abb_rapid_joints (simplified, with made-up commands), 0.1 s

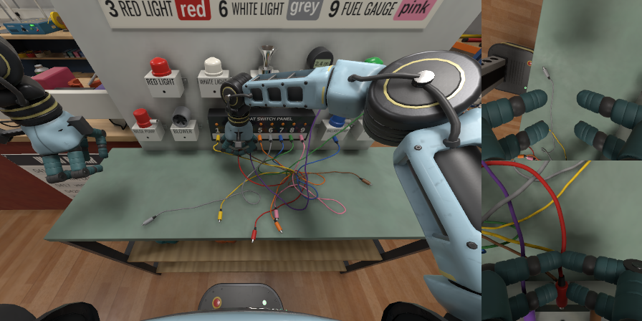R joints 115 2 -122 69 -56 73 144, 526 7 104, 3 0 -100, 0 100 0, 0, tips 19 -6 108, 19 6 108, -19 11 108, -19 -11 108. L joints 122 80 -95 120 -71 110 59, 362 328 221, 0 0 -100, 96 27 0, 25, tips 19 21 109, 19 -21 109, -19 -21 109, -19 21 109. Torso joints 644. Base. Head 0 48. Camera 132 2 503, 67 0 -75, 0 -100 0
T_ROB_R: MoveAbsJ [114.9,2.0,-121.8,68.7,-55.7,72.6,144.4], v10, fine, tool0;
T_ROB_R: g_MoveTo 0.0;
T_ROB_R: Set_thumb [18.6,-6.0,108.1];
T_ROB_R: Set_index [18.6,5.9,107.9];
T_ROB_R: Set_middle [-18.6,11.0,108.1];
T_ROB_R: Set_ring [-18.6,-11.2,108.0];
T_ROB_L: MoveAbsJ [122.3,80.0,-95.3,120.2,-71.1,109.7,58.9], v10, fine, tool0;
T_ROB_L: g_MoveTo 25.4;
T_ROB_L: Set_thumb [18.6,20.8,109.0];
T_ROB_L: Set_index [18.6,-20.8,109.2];
T_ROB_L: Set_middle [-18.6,-20.8,109.4];
T_ROB_L: Set_ring [-18.6,20.6,109.5];
Set_torso [644.5];
Set_base [0.0,0.0,0.0];
Set_head [-0.1,48.0];

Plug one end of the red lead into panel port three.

T_ROB_R: MoveAbsJ [114.8,1.9,-121.8,68.5,-55.6,72.8,144.4], v10, fine, tool0;
T_ROB_R: Set_thumb [18.6,0.9,102.8];
T_ROB_R: Set_index [18.6,-4.4,99.8];
T_ROB_R: Set_middle [-18.6,-0.4,100.0];
T_ROB_R: Set_ring [-18.6,0.2,100.0];
T_ROB_L: MoveAbsJ [122.3,79.9,-95.3,120.2,-71.1,109.7,58.8], v10, fine, tool0;
T_ROB_L: g_MoveTo 25.7;
T_ROB_L: Set_thumb [18.6,21.6,108.8];
T_ROB_L: Set_index [18.6,-20.7,109.3];
T_ROB_L: Set_middle [-18.6,-21.3,109.4];
T_ROB_L: Set_ring [-18.6,21.2,109.5];
